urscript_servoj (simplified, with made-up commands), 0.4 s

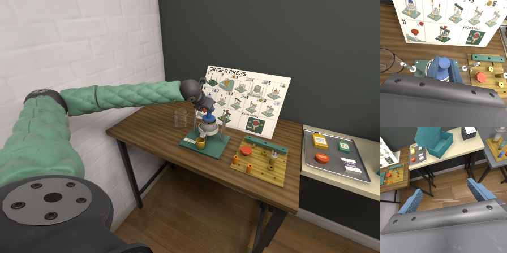R joints -19 62 66 137 -90 90 16, 464 -550 417, 74 20 -65, 21 -98 -6, 110. L joints 59 79 -62 119 -130 57 49, 765 482 187, 72 1 -69, 0 -100 0, 23. Torso joints 725. Base. Head 41 35. Camera 124 57 614, 62 53 -58, 65 -76 0
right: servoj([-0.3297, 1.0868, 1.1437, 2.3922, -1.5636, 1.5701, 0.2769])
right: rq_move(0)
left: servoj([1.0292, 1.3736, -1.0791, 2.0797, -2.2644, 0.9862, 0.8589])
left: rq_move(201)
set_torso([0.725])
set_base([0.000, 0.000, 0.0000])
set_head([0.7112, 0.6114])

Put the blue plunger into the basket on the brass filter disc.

left: servoj([1.0151, 1.3723, -1.0838, 2.0769, -2.2813, 0.9727, 0.8675])
left: rq_move(215)
